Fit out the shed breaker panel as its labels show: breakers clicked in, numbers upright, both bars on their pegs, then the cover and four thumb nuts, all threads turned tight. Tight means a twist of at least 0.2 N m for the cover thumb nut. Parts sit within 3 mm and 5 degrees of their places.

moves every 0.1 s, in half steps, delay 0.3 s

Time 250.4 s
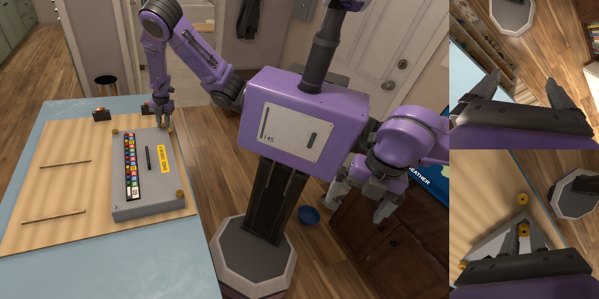C541 R448667468500600500599500489024e464544423 L585611329500600500589500454094e668567326

R500504500500646500500
R500504500500648500500
R500504500500650500500e488518479
R502504501500650500500
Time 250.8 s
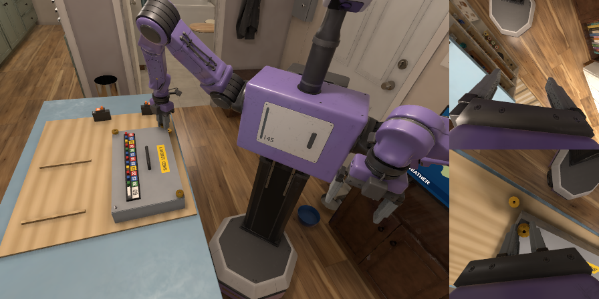C541 R448667468500600500578500437024e463546419 L585611329500600500589500454094e668567326

R502504501500650500500e489518482
R502504501500650500500
R502504501500650500500e492516487
R502504501499650502500
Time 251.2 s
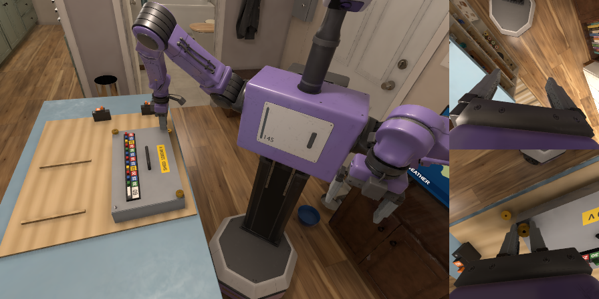C541 R448667468500600500500500400024e461548415 L585611329500600500589500454094e668567326

R502504501499650502500e493514489
R502504501499650502500
R502504501498650499500
R502504501498650499500e495510494
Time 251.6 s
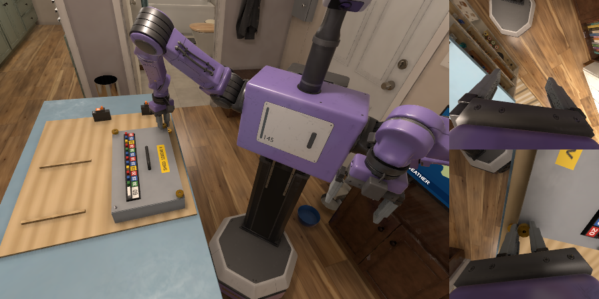C541 R448667468500600500421500438024e460551412 L585611329500600500589500454094e668567326

R502504501500650500500
R502504501500650500500
R502502501500650500500e495506494
R503502499500650500500
